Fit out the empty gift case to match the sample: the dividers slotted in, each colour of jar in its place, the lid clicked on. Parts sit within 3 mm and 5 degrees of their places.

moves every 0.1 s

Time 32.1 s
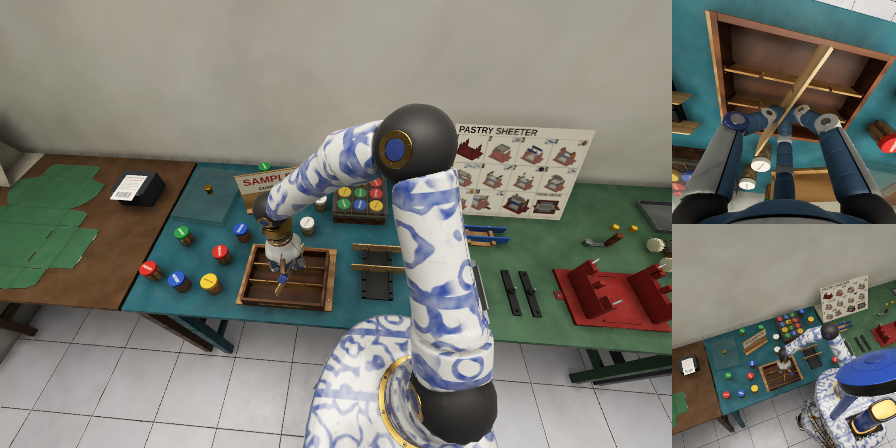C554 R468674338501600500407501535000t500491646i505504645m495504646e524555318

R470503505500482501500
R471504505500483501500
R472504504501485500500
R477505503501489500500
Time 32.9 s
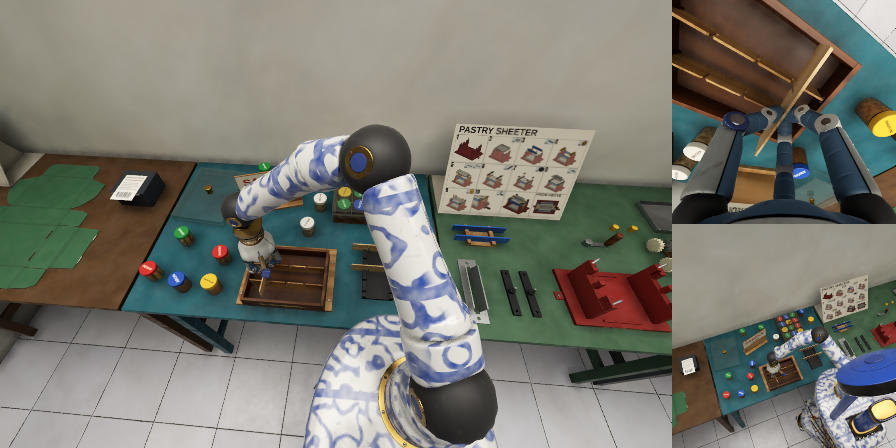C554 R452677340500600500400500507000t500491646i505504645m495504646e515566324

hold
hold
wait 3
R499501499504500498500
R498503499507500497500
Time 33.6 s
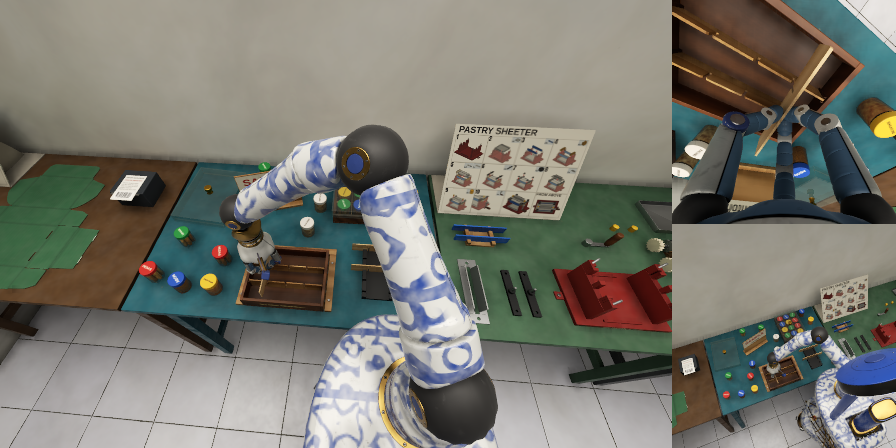C554 R451678340502600504400502507000t500491646i505504645m495504646e513566323

R498505499505500498500
R500506499
R500505498
R500503496
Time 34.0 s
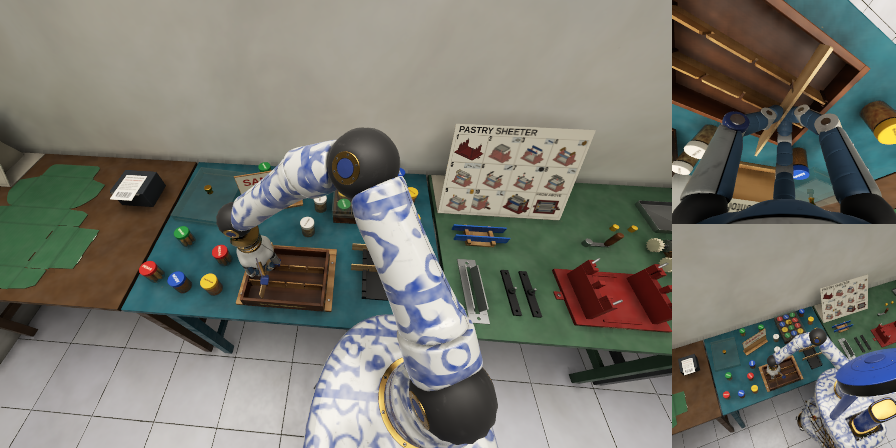C554 R451680339503600507400502508000t500491646i505504645m495504646e510566322

R500502497
R500502500499500500500
R501503501497500501500
R501504502496500501500
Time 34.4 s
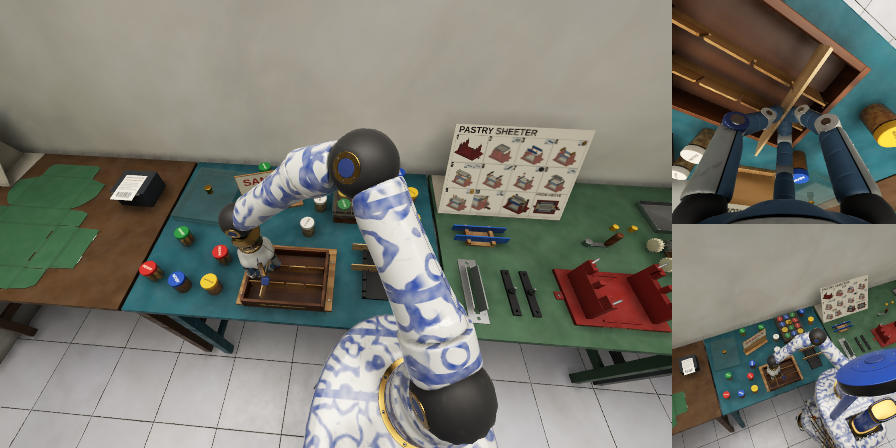C554 R451681339502600504400502508000t500491646i505504645m495504646e511567323

R501506502497500500500
R500508502498500500500
R500512502
R500515501
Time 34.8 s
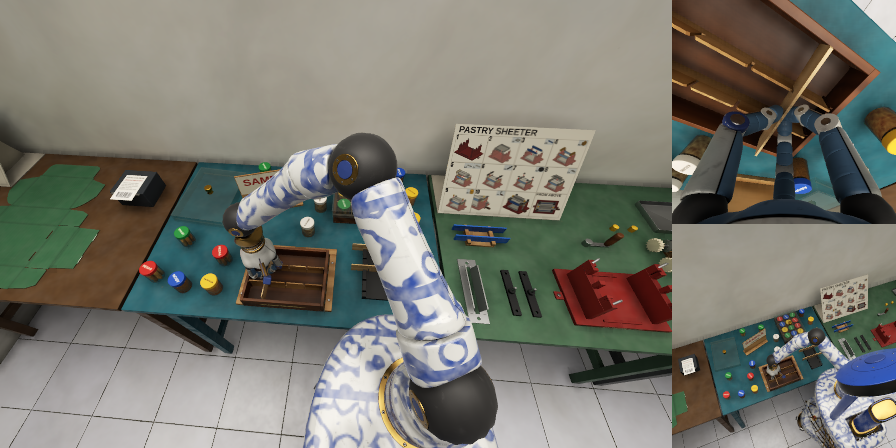C554 R451686340502600501400502508000t500491646i505504645m495504646e511570325

R500514500
R500511500
R500506500
hold
hold
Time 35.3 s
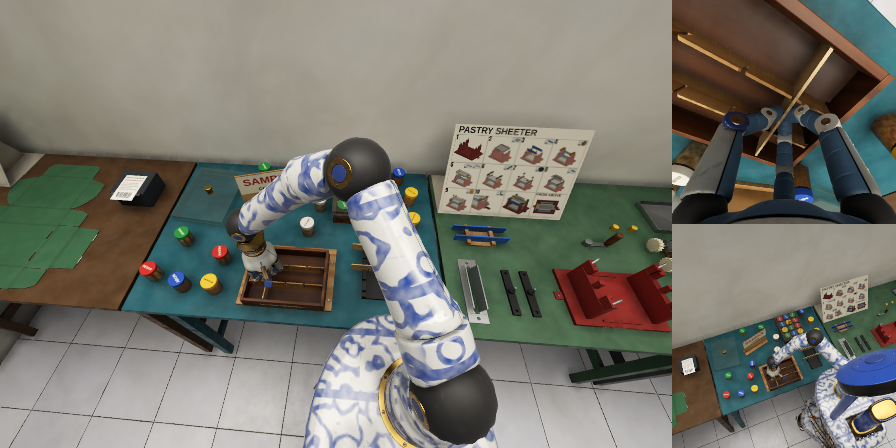C554 R451689340502600501400502508000t500491646i505504646m495504646e509573326

Rt500512494i486491490m515491490
R500501500t500501500i499500500m501500500
Rt500499500i501500500m499500500
Rt500499500i501501500m499501500
Rt500498499i502501499m498501499
Rt500498499i503501500m497501500
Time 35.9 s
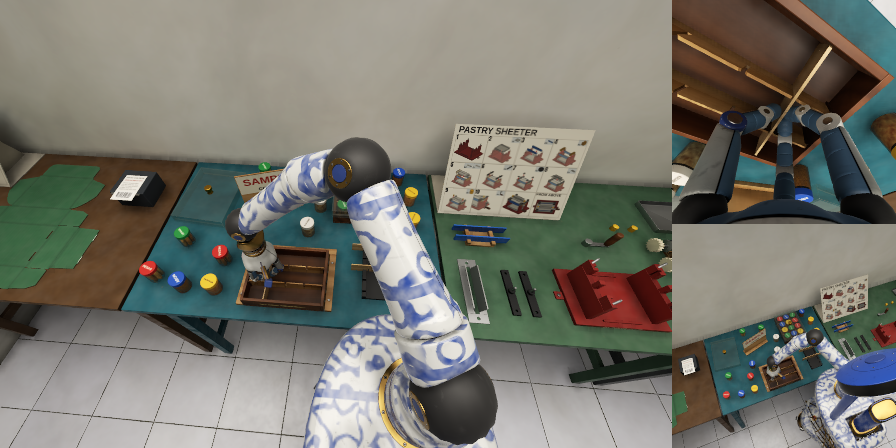C554 R451689340502600501400502508003t500487647i506505645m494505645e509573326

Rt500493499i509505500m491505500
Rt500493500i511506501m488505501
Rt500496501i513506502m487506502
Ri514506503m486506503
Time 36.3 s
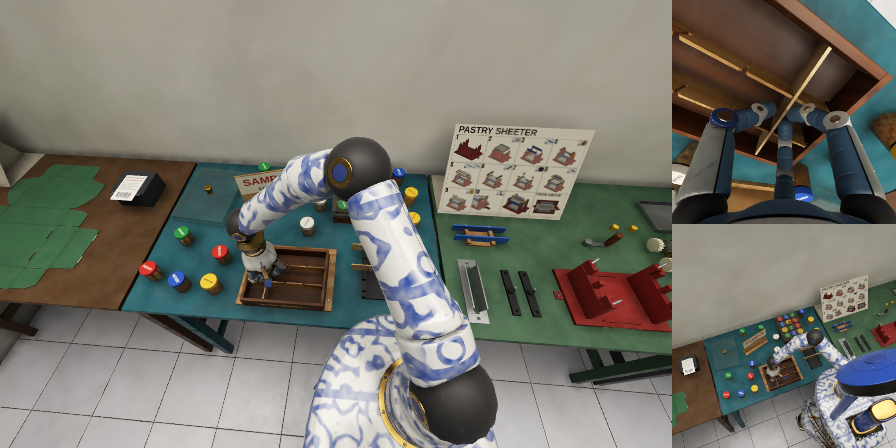C554 R451689340502600501400502508013t500481647i510508644m490507643e509573326

R499501500t500501500i514505504m486505504
R499500500i514505504m486505504
R500495500i514504505m485505505
R501486500500499499500i514504505m485504505
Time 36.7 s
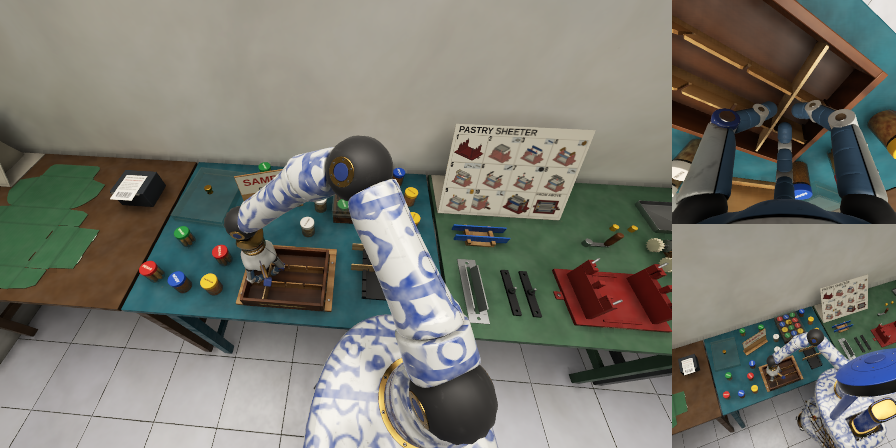C554 R451687340502600501400502507023t500482646i518511646m483511646e510572326

R509482500500495499500i512503504
R521484501500490500500i507501502
R529487502500486500500i494498499m506498499e528487502
R531491502499484500500i491497498m509497498e529489502
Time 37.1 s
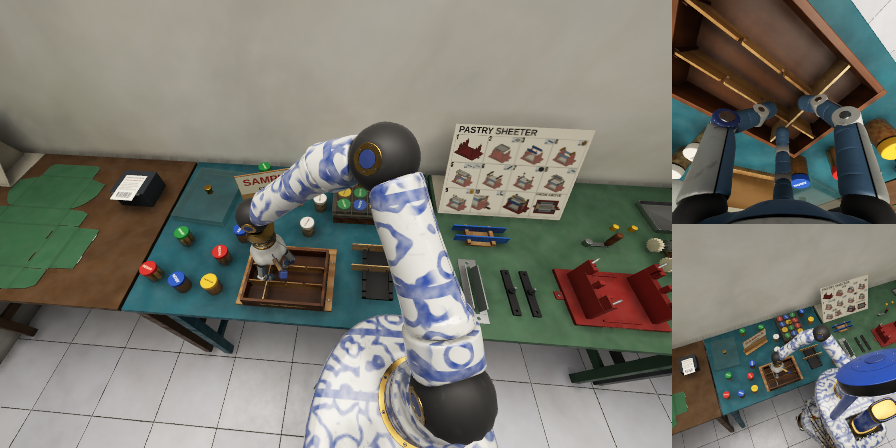C554 R460680341502600502400502491031t500482646i523512648m476512648e518566325

R531494501499483500500i491497498m510497498e527490501
R531495501500482500500i494498499e527491500
R532496502500482499500
R532497502500482499500
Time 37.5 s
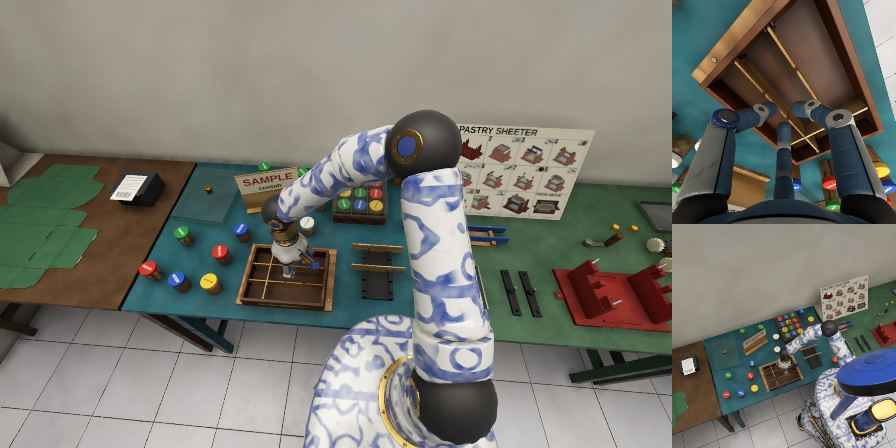C554 R474679341501600502406502465020t500482646i516509647m484509646e530562325

R531498501499482500500
R531498501499482500500
R532498502500482499500
R532498502500482499500
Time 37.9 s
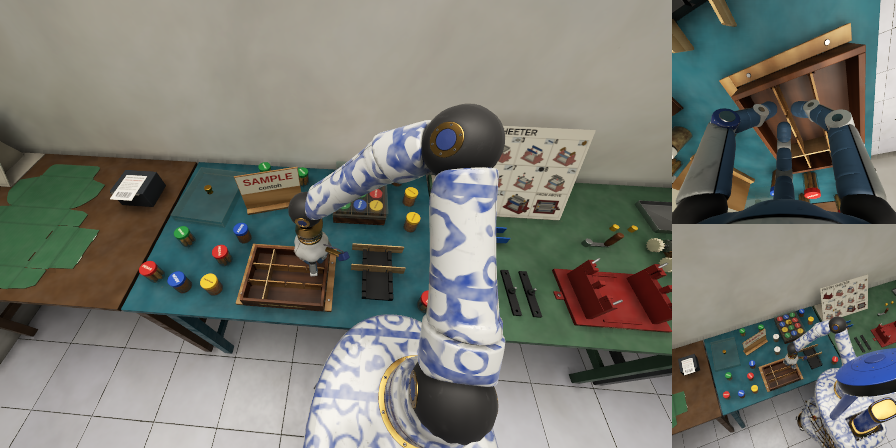C554 R488678342501600502420502440020t500482646i515509647m484509646e541559323

R532499502500482500500
R532500502500482500500
R531500501500482499500
R531499501499482499500
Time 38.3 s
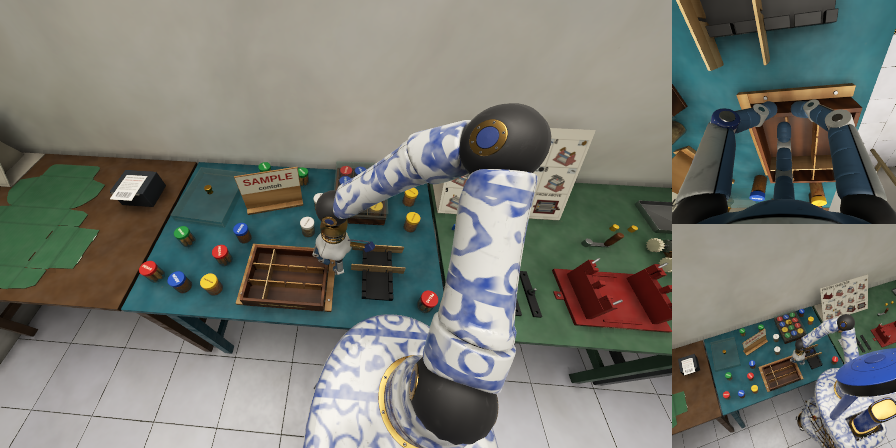C554 R501678343500600502439502421020t500482646i515509647m484509646e552557321

R532500502499483499500e529501494
R532501502500483500500e529502493
R532501502500482500500e527501492
R532501502500482499500e525501491
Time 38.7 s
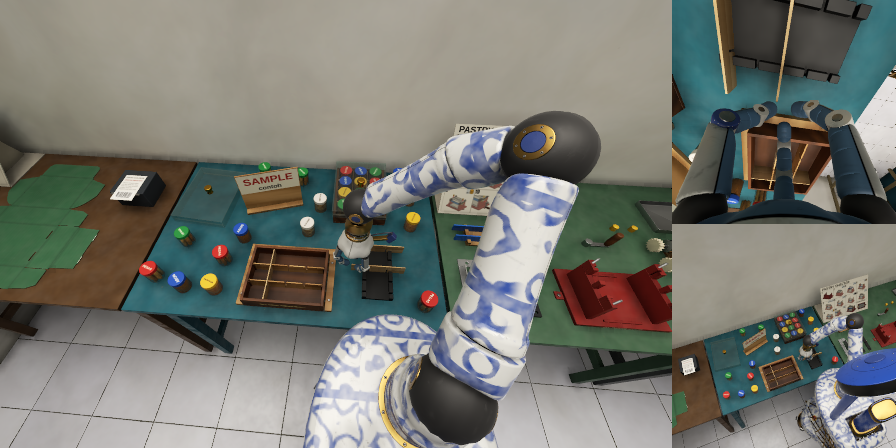C554 R515678344500600501462501407020t500482646i515509647m484509646e565557318

R531502501500483499500e524502491
R528502501500484499500e522503491
R526502501500486499500
R524503501500488499500
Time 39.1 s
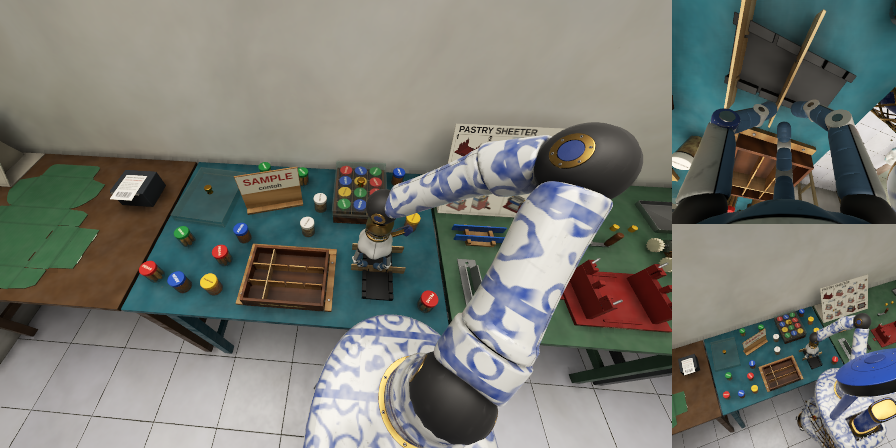C554 R527679344500600501484501401020t500482646i515509647m484509646e575558314

R520504501500491500500
R515506501500494500500
R510505500
R504502500
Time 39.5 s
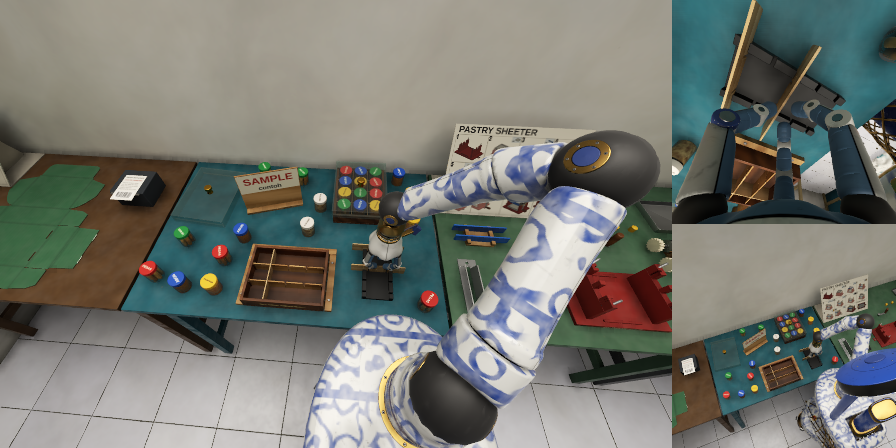C554 R533681344500600501492501400020t500482646i515509647m484509646e579560312

hold
hold
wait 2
R498508500499499500500
R497516499499498499500
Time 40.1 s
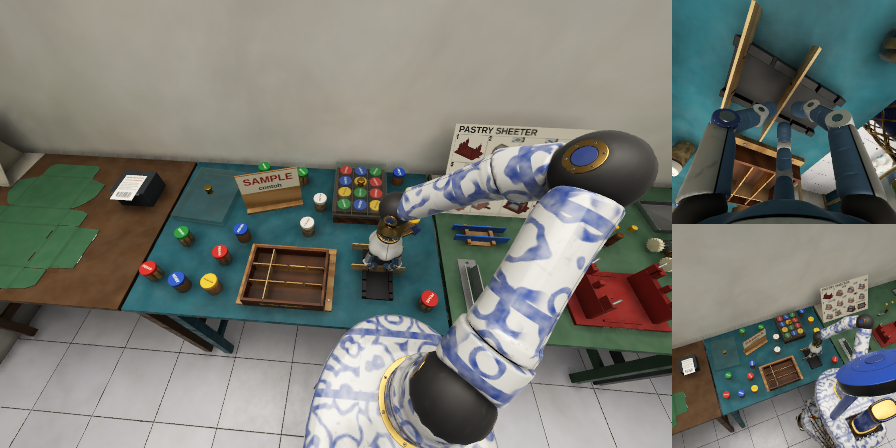C554 R533681345500600501492501400020t500482646i515509647m484509646e579561313

R498518499499499499500
R499514499
R500507499
R500502500
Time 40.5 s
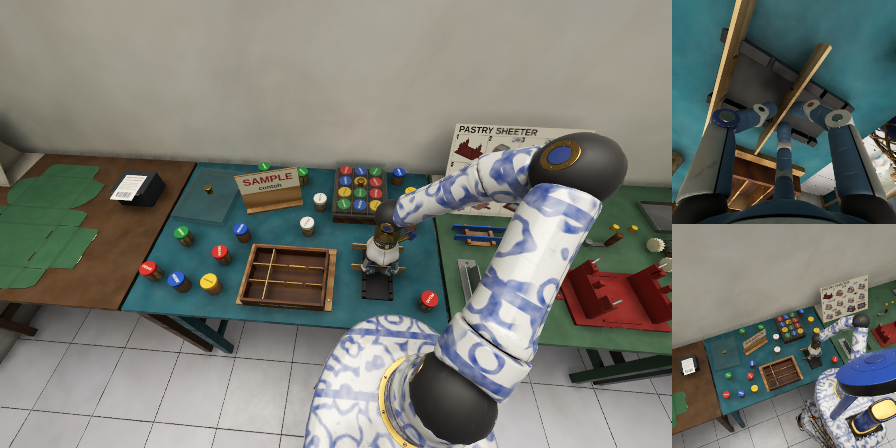C554 R532688344501600500493500400020t500482646i515509647m484509646e578564317

hold
R501500500
hold
hold
Rt500504500i495497499m504498500
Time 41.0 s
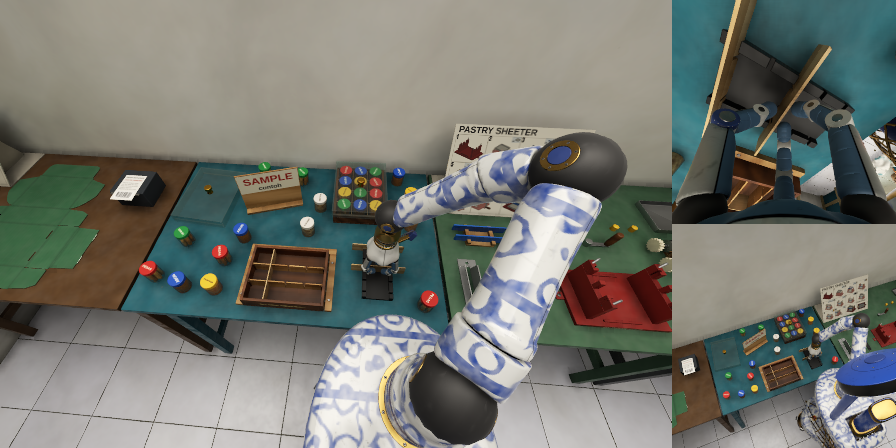C554 R532688344501600500493500400020t500482646i515509647m484509646e578564318

hold
Rt500504500i495497500m504498500
Rt500504500i496497500m504497500
Rt500504500i496498500m504497500
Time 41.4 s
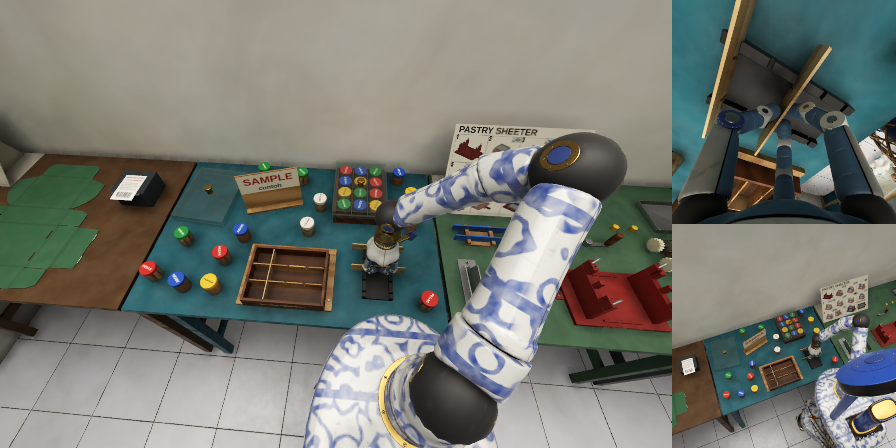C554 R532688344501600500493500400010t500487646i510506647m488507647e578564317

Rt500504500i496497500m504497500
Rt500501500i496497500m505497500
Rt500499500i500499500m505497500
Rm505497500
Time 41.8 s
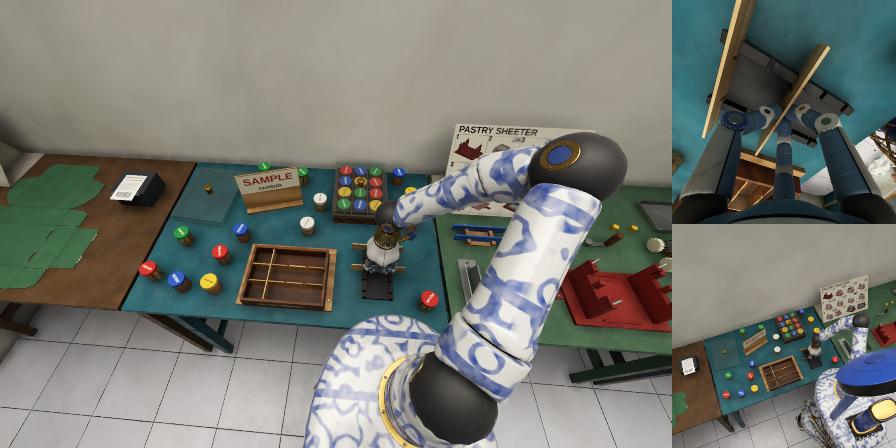C554 R532688344501600500493500400004t500488647i507505647m492505647e578564317

Rt500510495i489493493m510494493
Rt500519490i477487484m520488483
Rt500526484i470483474m527484474
R500494500t500524485i472484475
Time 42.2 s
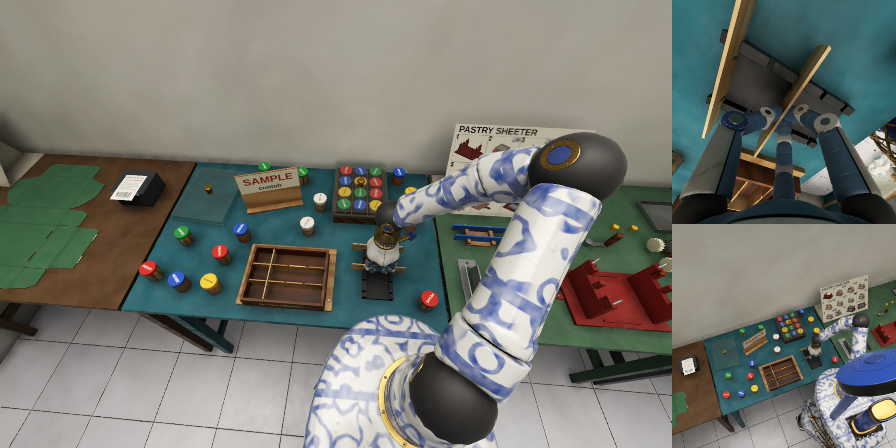C554 R532688344501600500493500400000t500490646i505503646m495503646e578564317

R500484500m526484476
R496477499500503500500i473484476
R488473499500507500500
R481476499500512501500
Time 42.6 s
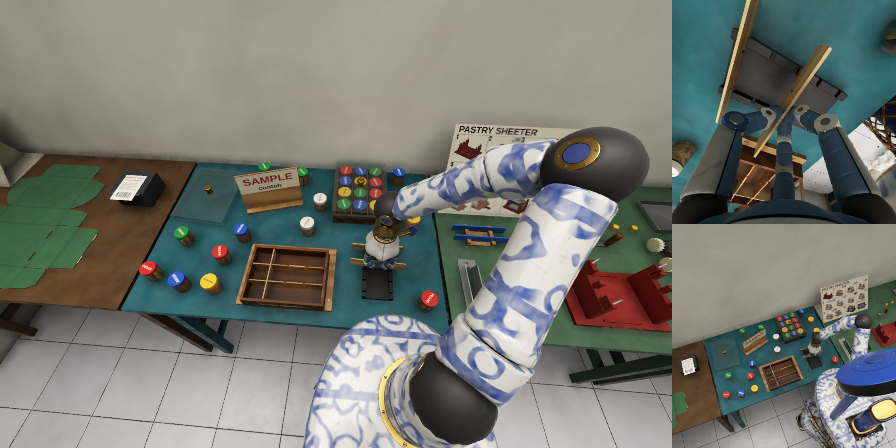C554 R530679344501600500488500401000t500490646i505503645m495503646e576558313

R476484499499516501500
R474491499499518500500e484496506
R473494499500518500500
R474496498500518501500
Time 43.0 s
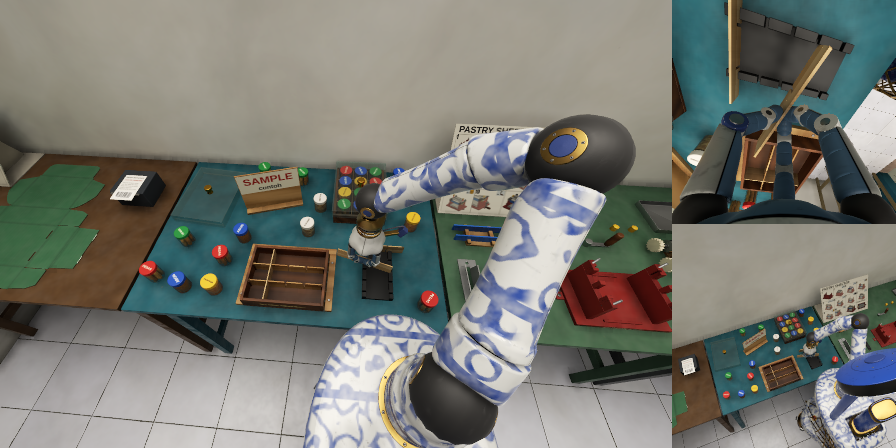C554 R519674343501600500464500407000t500490646i505503645m495503646e569555314

R474497497500518501500
R473497498499518501500
R473498498499518500500
R473498498500518500500
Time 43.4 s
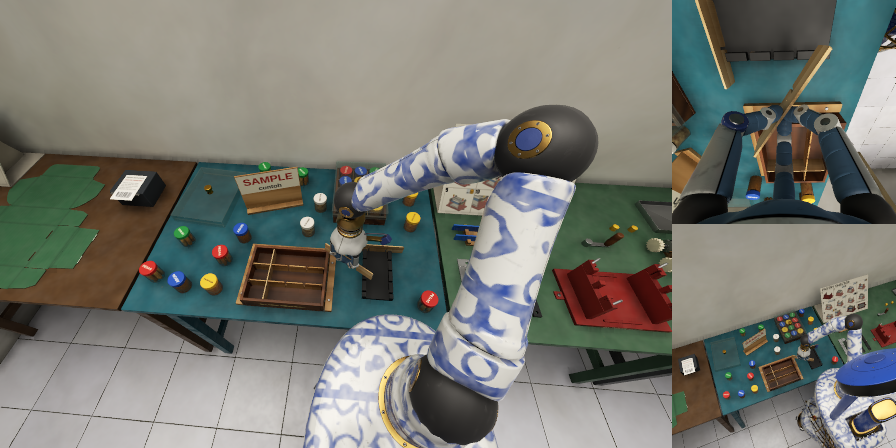C554 R508673342501600499440499420000t500490646i505503645m495503646e560554317

R473498498500518501500
R473499498500518501500
R473500498500518500500
R473500499500518500500
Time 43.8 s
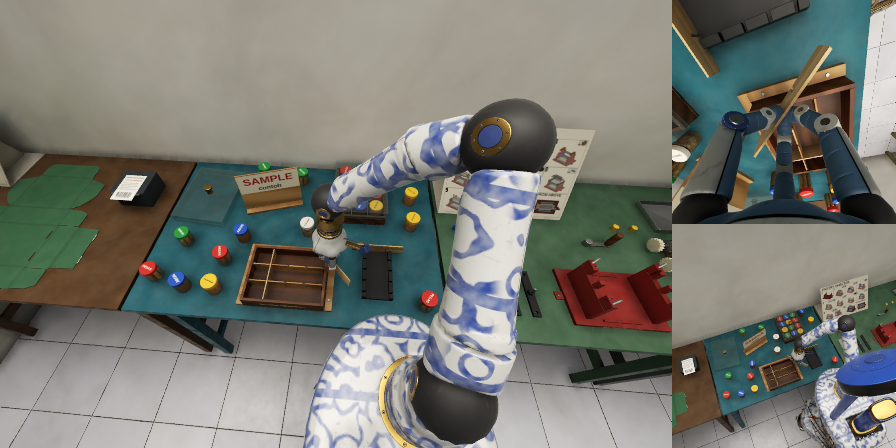C554 R496673342500600499420500440000t500490646i505503645m495503646e549554318

R474501498500518501500
R474501498500518501500
R473501498500518500500
R473501498500519500500
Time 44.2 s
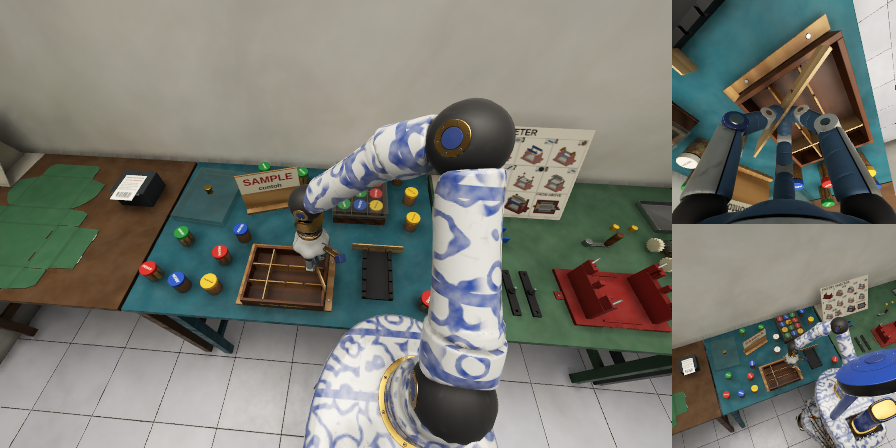C554 R484673341500600499407500464000t500490646i505503645m495503646e539555320

R474502498500519500500
R475502498500517501500
R476503498500516501500e482506503
R478503498500515500500e483507503
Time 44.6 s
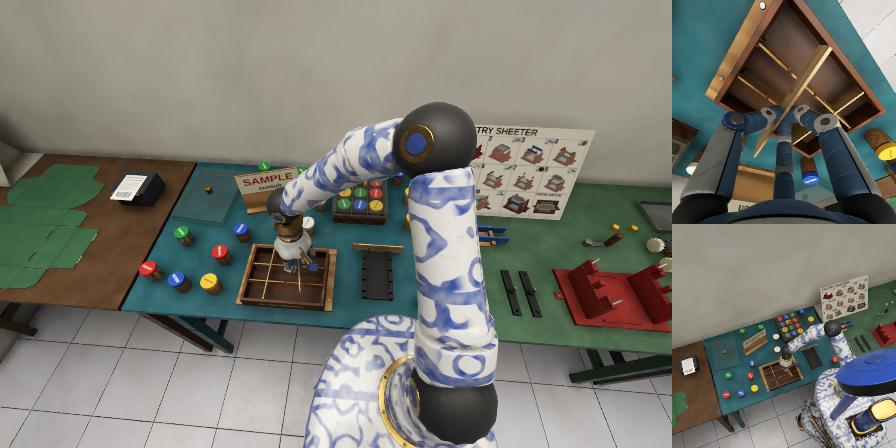C554 R473674340499600499400499490000t500490646i505503645m495503646e530557321

R481504499500512500500
R484505499500509500500
R487506499500507500500
R491505499
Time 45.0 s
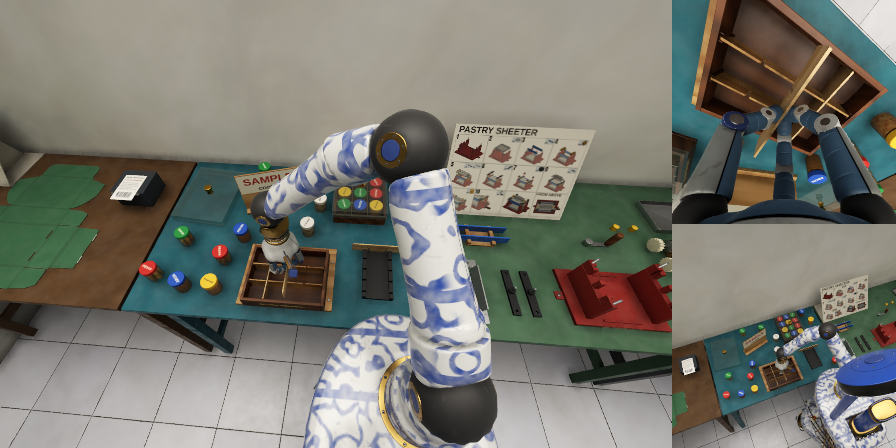C554 R466677339500600499400500505000t500490646i505503645m495503646e524560322

R496502499501501501500
hold
R501499500500500500500
hold
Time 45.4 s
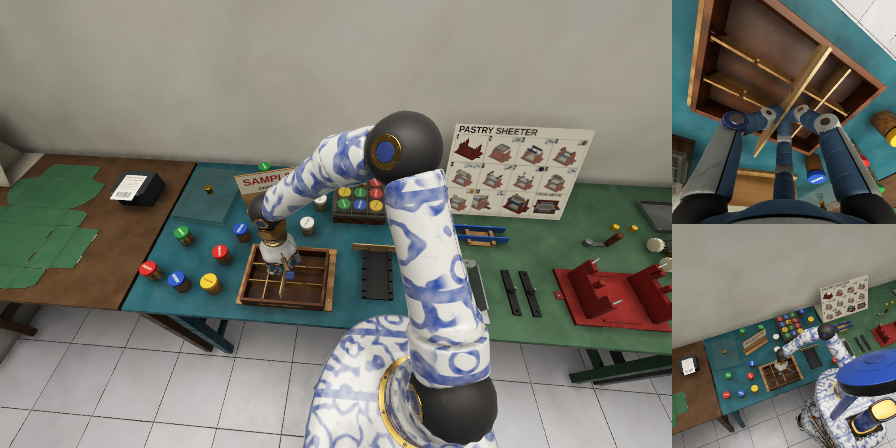C554 R465677339499600500400499507000t500490646i505503645m495503646e523560322

R500500500
hold
hold
R499501499502500499500
R498502499503500497500
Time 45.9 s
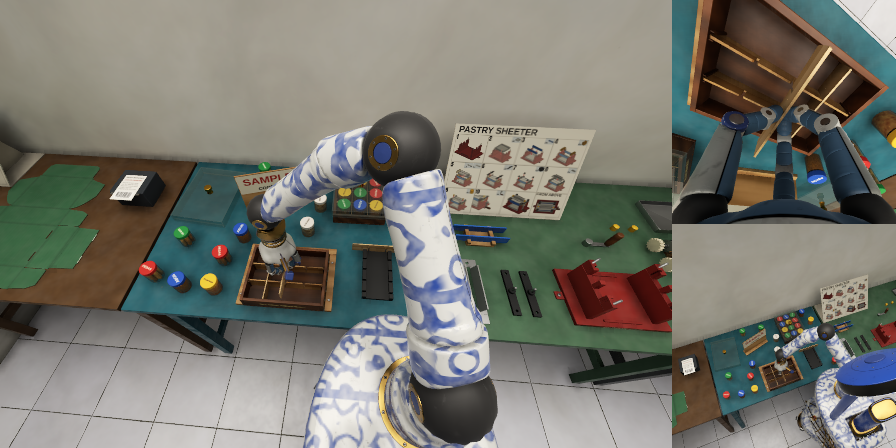C554 R464678339501600501400501507000t500490646i505503645m495503646e522560321

R499504499
R500506499501500499500
R500506498
R500503496
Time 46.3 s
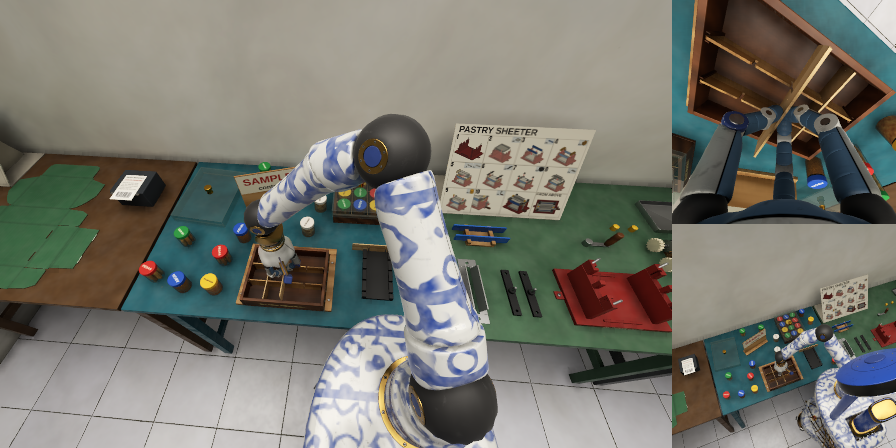C554 R464680338503600502400502507000t500490646i505503645m495503646e519561321

R500502497
R500502499499500500500
R500503501497500501500
R500504502496500501500
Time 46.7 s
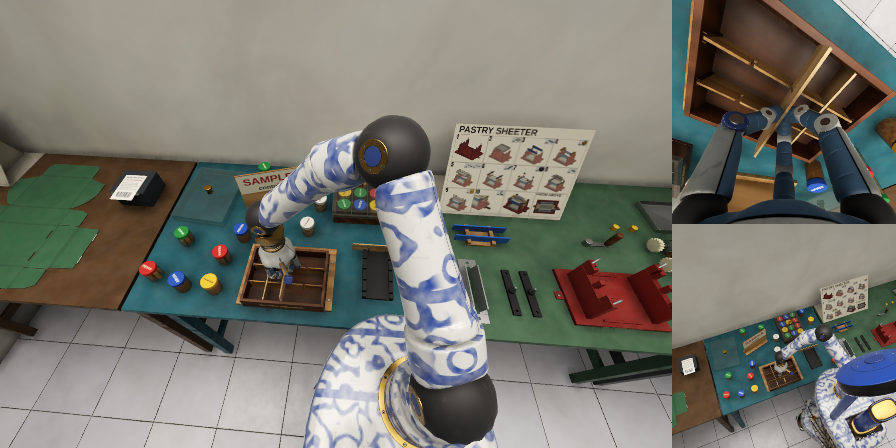C554 R464681338502600500400502506000t500490646i505503645m495503646e519562322

R501506503497500500500
R500508502498500500500
R500512502
R501515501
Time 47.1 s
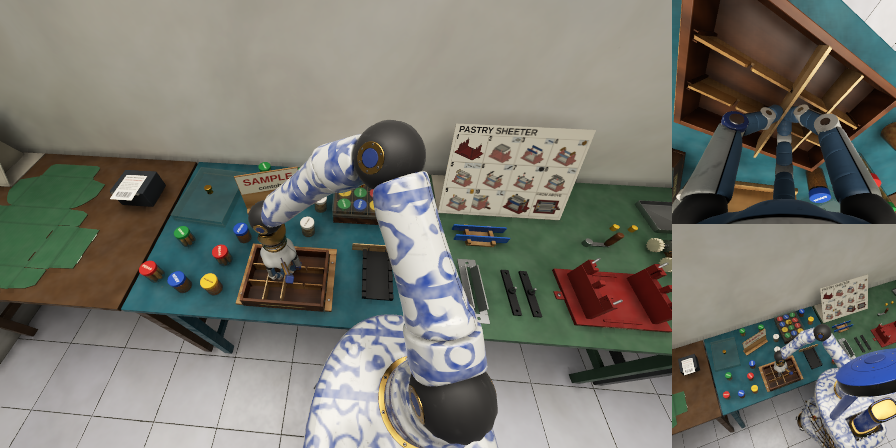C554 R464685339502600497400502506000t500490646i505503645m495503646e519565325

R500514500
R500511500
R501506500
R500502500
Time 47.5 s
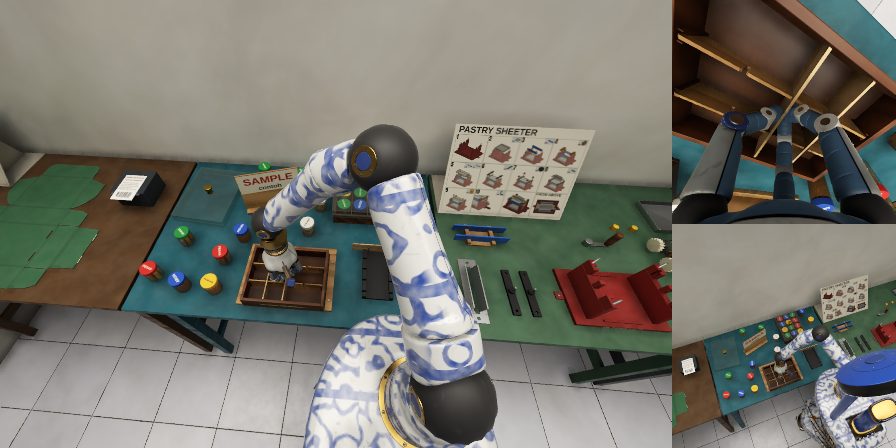C554 R464689339502600497400502506000t500490646i505503645m495503646e517568326

hold
hold
hold
Rt500515491i481489486m518489486
Rt500504498i495497497m505497497
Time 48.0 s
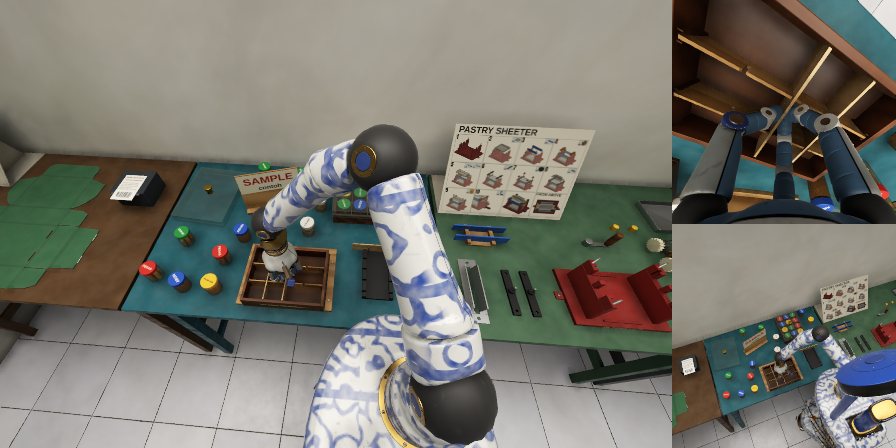C554 R464689339502600498400502506000t500490646i505503646m495503646e517568326

R499501500t500499500i501500500m499500500
Rt500499500i501501500m499501500
Rt500499500i501501500m498501500
Rt500498500i502501500m497501500
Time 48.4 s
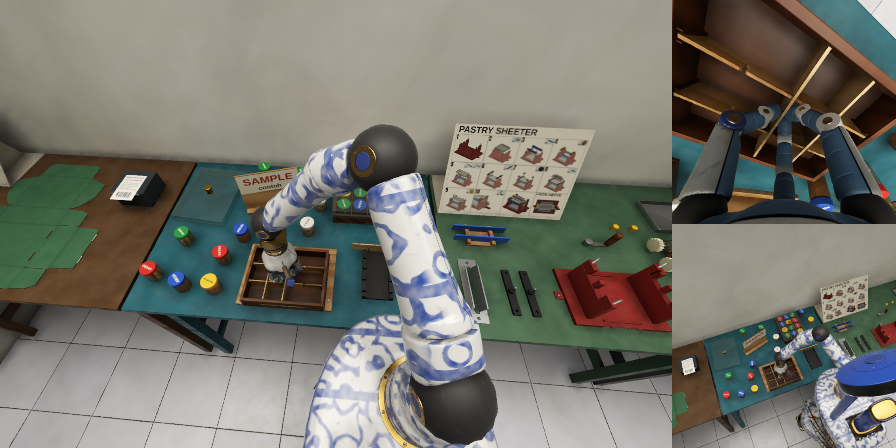C554 R464689339502600497400502506002t500487647i507504646m494504646e517568326

Rt500493499i508504500m491505500
Rt500492499i510506500m488506500
Rt500495500i512506501m486507501
Rt500500501i512506502m485507503
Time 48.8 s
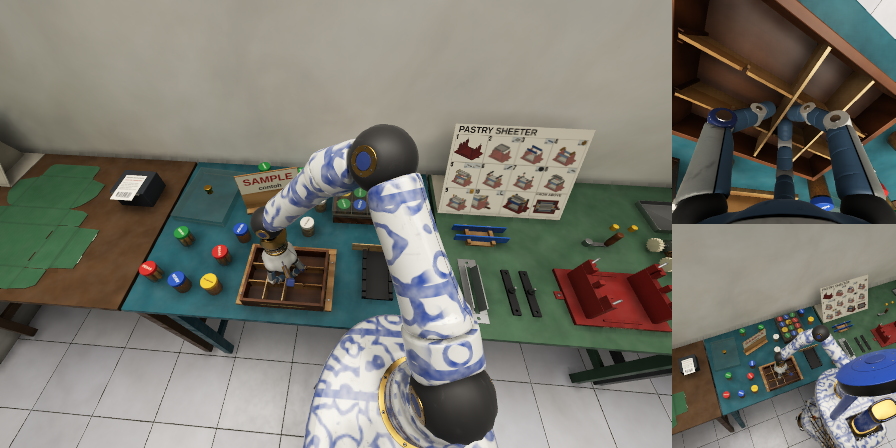C554 R464689339501600498400502506013t500480646i510507643m491507642e517568326

Ri512506503m485506504
R499500500i512506504m484506505
R499496501i513505505m484506506
R501488501500499499500i513505505m484505506
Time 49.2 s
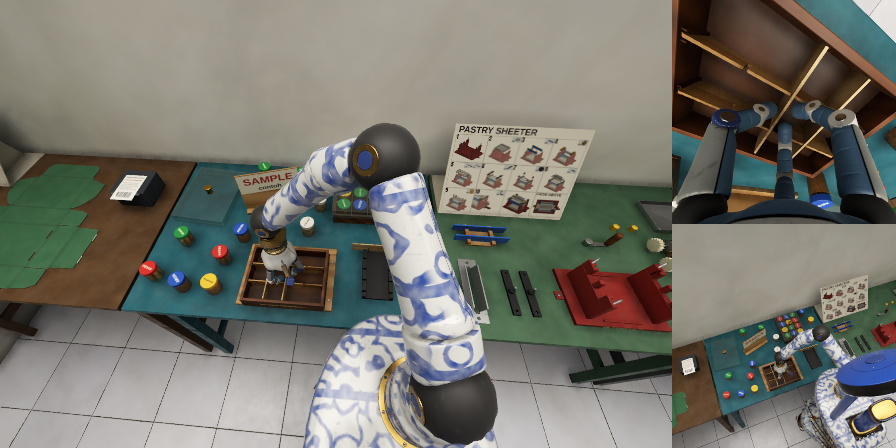C554 R464687339502600497400502506022t500482647i517511646m484511645e518567326

R506482502500496499500m486504506
R517482506500490500500i506501503
R525486508500485500500i496498500m505498500
R528491509500482500500i492496499m510496498
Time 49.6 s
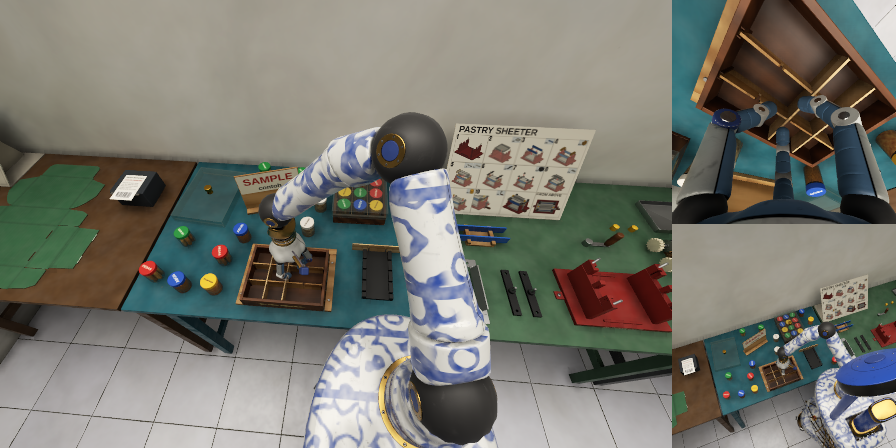C554 R472680342502600498401502489031t500482647i523512649m476513649e525562324

R528494509500481500500i492496498m510496497e528497503
R529495509500481500500m506497498
R529496510500481500500i497499499
R529497509500481500500
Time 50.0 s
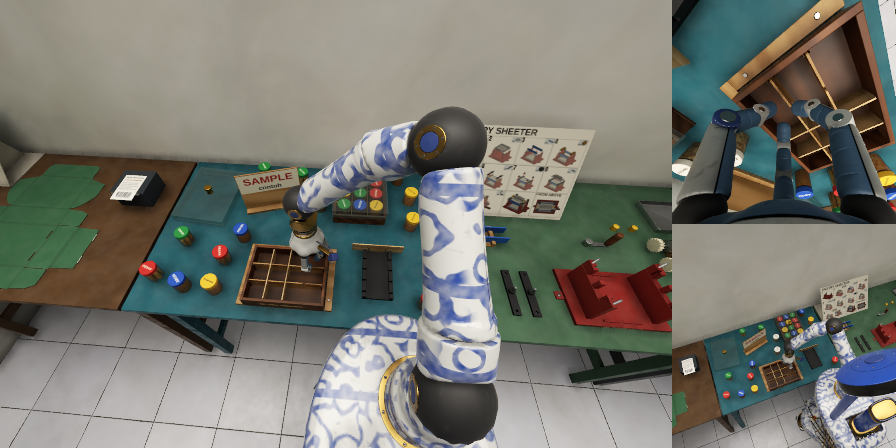C554 R484678346502600499408501461021t500482647i516509647m483509647e537560325

R529497509500481500500m501500500
R529498509500481499500
R528498510500481499500
R529499509500481500500
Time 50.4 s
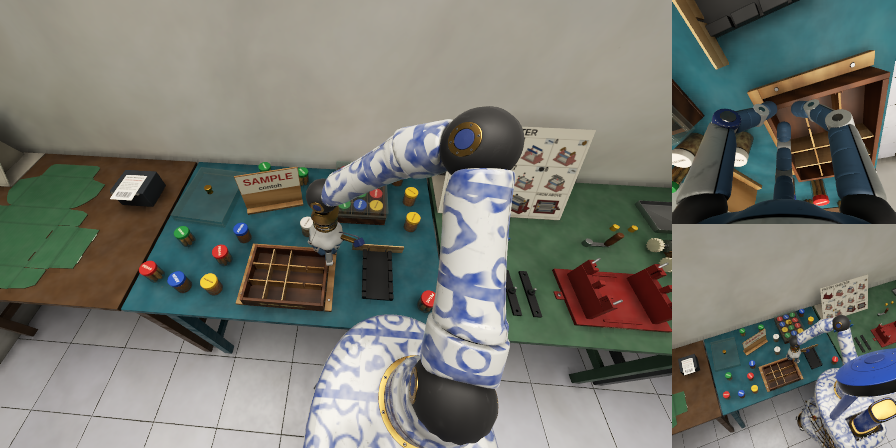C554 R497677350502600499423501436020t500482647i516509647m484509647e548560324

R529499509501481500500
R529500509501481500500
R529500509500481500500
R529500509500481500500
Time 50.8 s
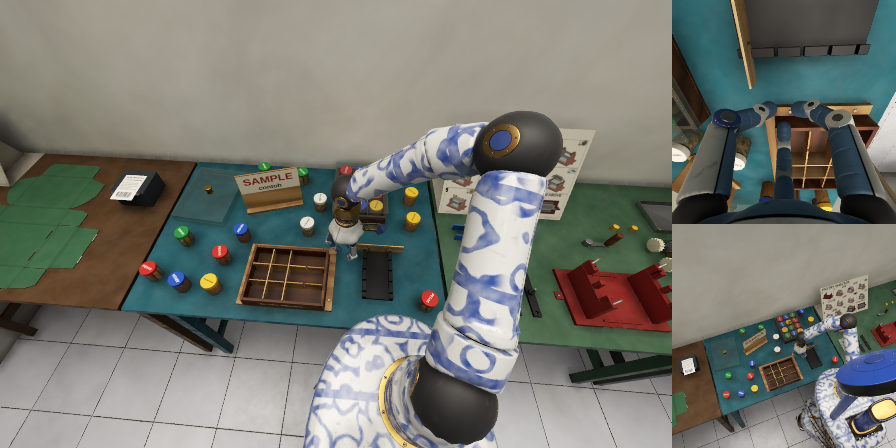C554 R509677354501600500445501417020t500482647i516509647m484509647e559560322

R529500510500481500500e527506497
R529501510500481500500e527507496
R529502509500481500500e524507495
R528502508500482499500e522506495
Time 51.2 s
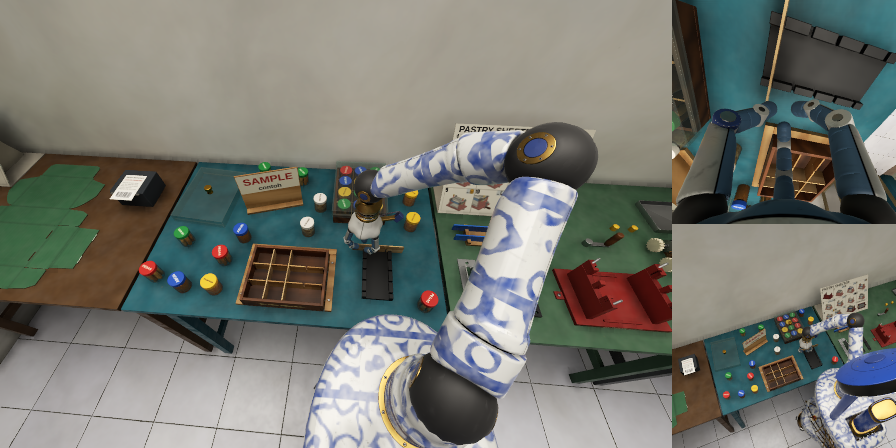C554 R522678358501600500471501404020t500482647i516509647m484509647e570563321

R526502508500484499500
R523503507500486500500
R519504506500489500500
R516505505501492500500
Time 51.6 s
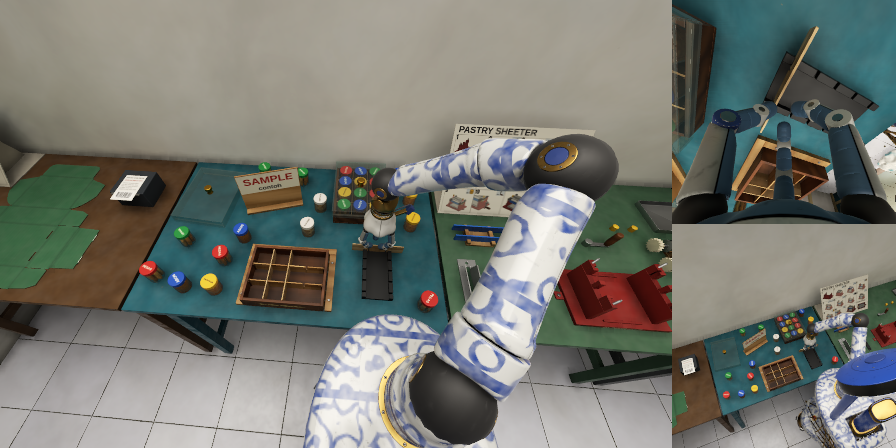C554 R530679361501600500488500401020t500482647i516509647m484509647e578566319

R512505504501495500500
R506503502
hold
hold
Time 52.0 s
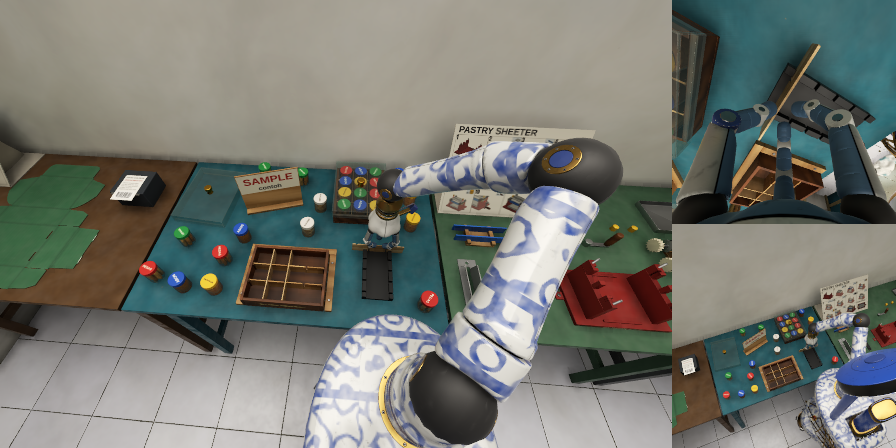C554 R533681362500600501493501400020t500482647i516509647m484509647e580567319

hold
hold
R500508500499499500500
R499516500498499500500
R499518500
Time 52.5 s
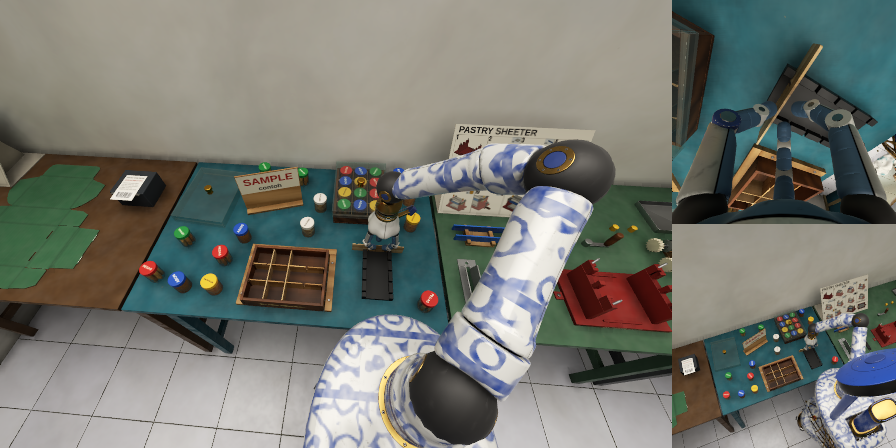C554 R533684362500600499494499400020t500482647i516509647m484509647e579570321

R500514500
R500507500
R500502500
hold
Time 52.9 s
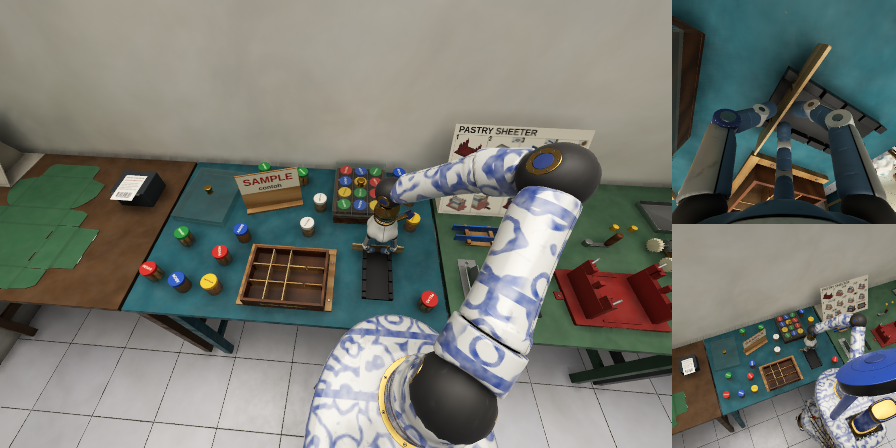C554 R533688362500600499494499400020t500482647i516509647m484509647e579572323

hold
Rt500503500i497498500m503498500
Rt500506500i495497500m505497500
hold
Rt500506500i495497500m505497500
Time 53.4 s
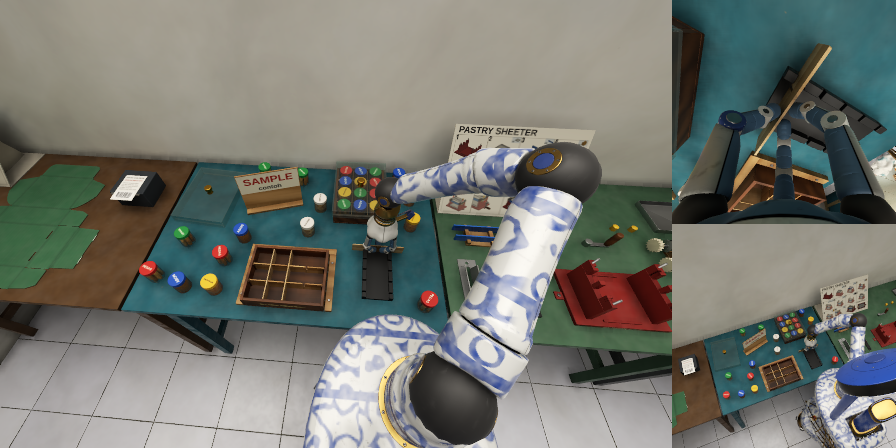C554 R533688362500600499493499400010t500487647i512507647m488507647e579572323

Rt500506500i495497500m505497500
Rt500506500i495497500m505497500
Rt500500499i494496499m501499499
Rt500506497i493495496m507495496
